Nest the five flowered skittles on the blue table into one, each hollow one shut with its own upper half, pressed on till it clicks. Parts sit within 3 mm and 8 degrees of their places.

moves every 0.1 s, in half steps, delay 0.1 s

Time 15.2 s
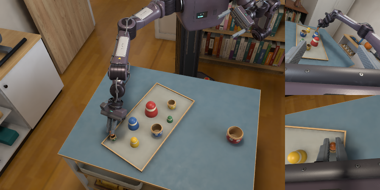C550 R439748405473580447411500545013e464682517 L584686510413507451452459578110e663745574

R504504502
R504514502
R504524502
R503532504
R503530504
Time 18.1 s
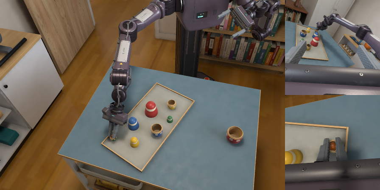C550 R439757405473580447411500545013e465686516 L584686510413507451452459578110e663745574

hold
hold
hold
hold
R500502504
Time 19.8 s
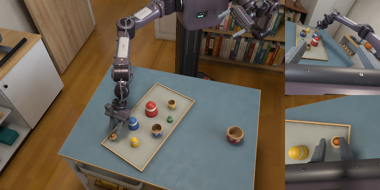C550 R445751407474580446410500544034e462683518 L584686510413507451452459578110e663745575

R594476541495490502500
R600482542495488502500
R600488542495488502500
R602492542492486503500e489496514
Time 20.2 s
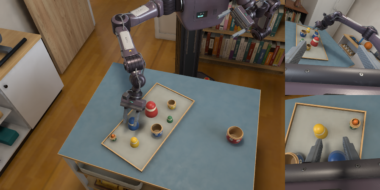C550 R465746416477577441407501538044e456682526 L584686510413507451452459578110e663745575

R602496542492486503500
R602498542493486501500
R600500542495486502500
R600504542495488502500
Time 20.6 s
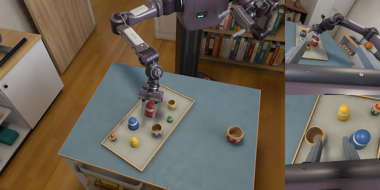C550 R487746425482573435404501528044e454682529 L584686510413507451453459578110e663745574

R598508541495490502500
R586512537496492503500
R574514531497494501500e522498468
R550516522
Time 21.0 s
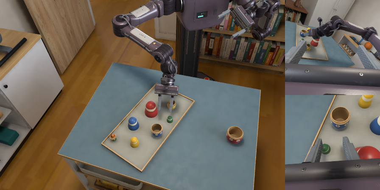C550 R507748433485571431402500521044e456683525 L584686510413507451452459578110e663745574

R527516513
R512510508
hold
R501498503
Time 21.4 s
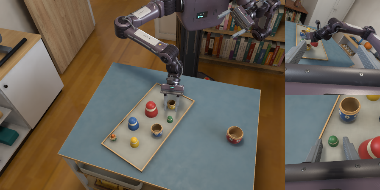C550 R512751435486571431402500520044e459683522 L584686510413507451452459578110e663745574

hold
hold
hold
R500498500
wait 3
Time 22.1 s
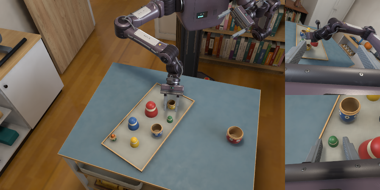C550 R512751435486571431402500520044e459683522 L584686510413507451452459578110e663745574

R499508493
R497520483
R497528479
R496532480
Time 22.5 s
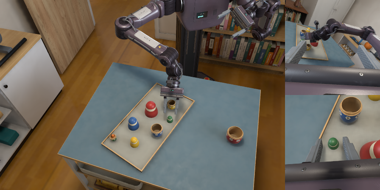C550 R512754432486571431402500520044e460684521 L584686510413507451452459578110e663745574

R497526488
R500516496500500500467
R503506499
R502502501
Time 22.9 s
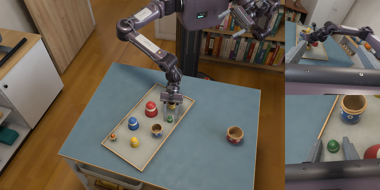C550 R511760429486571431402500520044e461686520 L584686510413507451452459578110e663745574

hold
hold
hold
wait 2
R499482502
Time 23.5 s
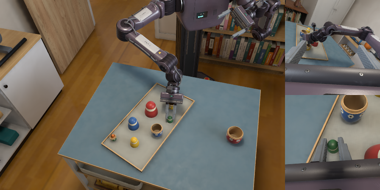C550 R511760429486571431402500520023e461686519 L584686510413507451452459578110e663745574

R493464501
R476448495500502500500
R452442488500504500500
R428444479500506500500
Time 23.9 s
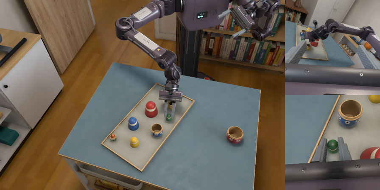C550 R509754428485571431402500521023e460684521 L584686510413507451452459578110e663745574

R411456473500508500500
R401466470500510500500e483490521
R397476470499510502500e487490518
R397484470499510502500
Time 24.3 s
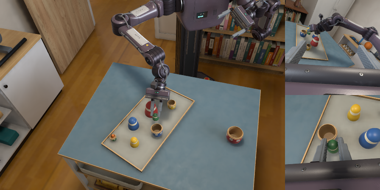C550 R490744422482571432404500527023e455682527 L584686510413507451452459578110e663745574

R397490470500510500500
R399496469498510499500
R401502470497510501500
R410508474499508502500
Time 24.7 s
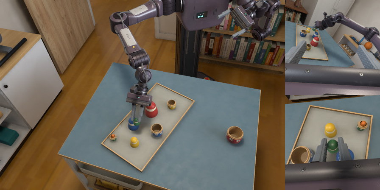C550 R467742415477571434406500534023e453682530 L584686510413507451452459578110e663745574

R425512480
R451514487
R474514494
R489508499
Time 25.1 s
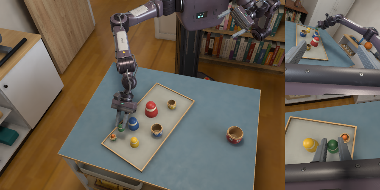C550 R450745410474571434407500537023e454683529 L584686510413507451452459578110e663745574

hold
hold
hold
hold
R489498495506500496500
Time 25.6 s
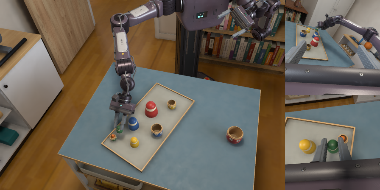C550 R449747410474571434407500537023e454683529 L584686510413507451452459578110e663745574

R477500489512500494500
R467502482516502494500
R462502482519502493500
R471502486516500494500
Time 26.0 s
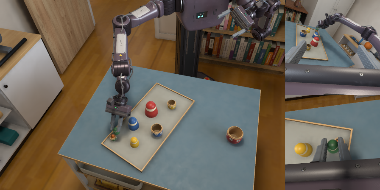C550 R444747407476576440407500537023e458683523 L584686510413507451452459578110e663745574

R483502494511500496500
R493506501505500498500
R500510504
R503510504
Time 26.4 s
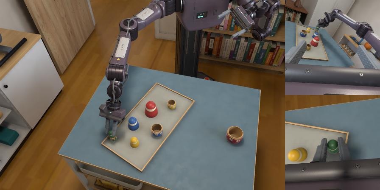C550 R439749404479582447407500537023e466683514 L584686510413507451452459578110e663745574

R501508503
R501508503
R502508505
hold
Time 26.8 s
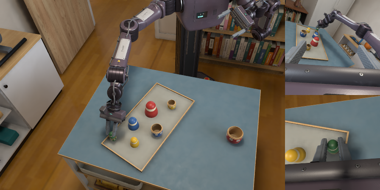C550 R439752404479582447407500537023e467684514 L584686510413507451452459578110e663745574

R502500505
R504498506
R503498508
R504500506496500500500
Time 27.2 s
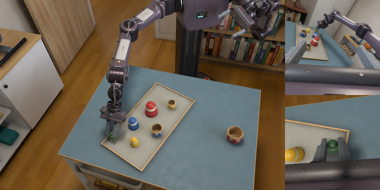C550 R439753405479582447407500537023e466684515 L584686510413507451452459578110e663745574

R504502506492500503500
R501502507483500507500
R504500506478500509500
R504500506481500507500
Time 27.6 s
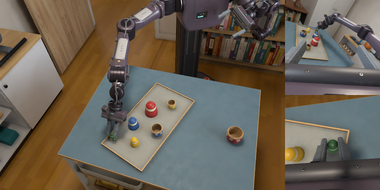C550 R440753405477578442407500537023e461685520 L584686510413507451452459578110e663745574

R502500505488500503500
R503500504495500502500
hold
hold
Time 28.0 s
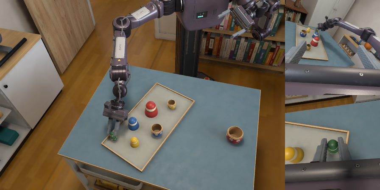C550 R440754406474571434407501538023e456686525 L584686510413507451452459578110e663745574

hold
R501508503
R501516503
R500524504503500499500
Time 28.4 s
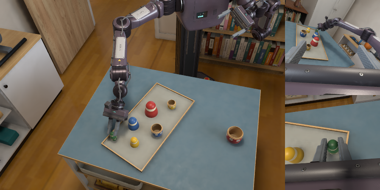C550 R440754406474570434407501538023e456686525 L584686510413507451453459578110e663745574

R500530504505500498500e512502484
R500536504
R500536504507498499500
R500538504
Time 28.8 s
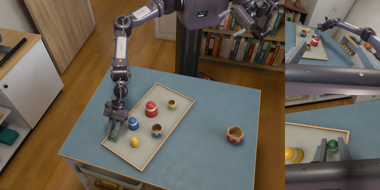C550 R440754406473570433408501538023e457686525 L585686511413507451453459578110e663745574

hold
hold
R500518504507498499500
R500498504505498498500
R501480503
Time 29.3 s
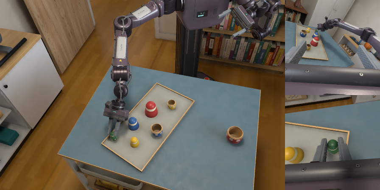C550 R440754406473570433407500538023e457686525 L585686510413507451453459578110e663745574

R505462507
R519440520499500502500
R535432533499498502500
R552436543500494500500
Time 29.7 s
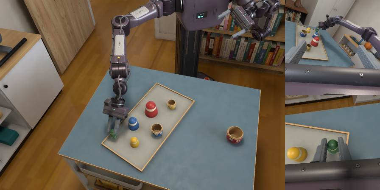C550 R442747407474571435407500537023e455684528 L584686509413507451452459578110e663745574

R564444551500492500500
R570452558500490500500
R573460560500488500500
R577466562498488499500
